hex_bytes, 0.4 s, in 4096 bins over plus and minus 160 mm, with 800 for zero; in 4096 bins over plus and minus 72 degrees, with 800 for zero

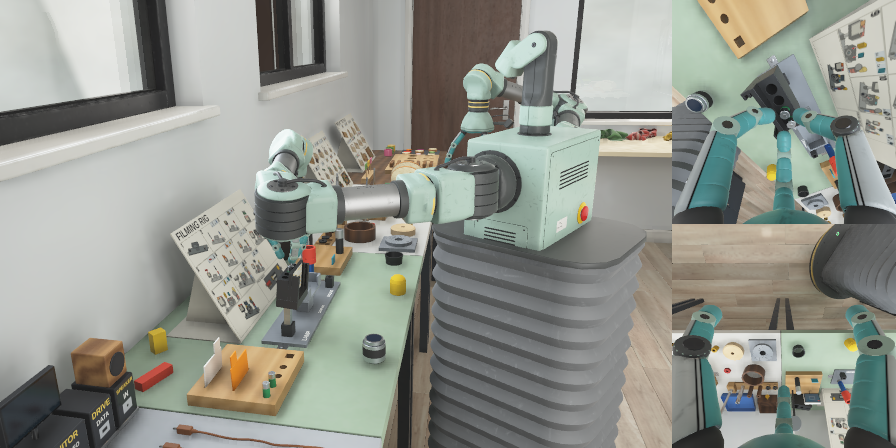R 412 352 1718, 0 100 0, -68 0 -73, 142, tips 0 -82 147, 71 41 147, -71 41 147. L -115 458 1235, -6 100 1, -98 -6 21, 25, tips 0 21 147, 17 -10 147, -18 -10 146. Base. Camera 670, -1 30 95, 100 2 0

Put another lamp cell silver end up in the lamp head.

7FD7FC802800800800000800800800800800800800800800BC07AF7CA82B7FE6DBD30800800800800800800800800800800800800
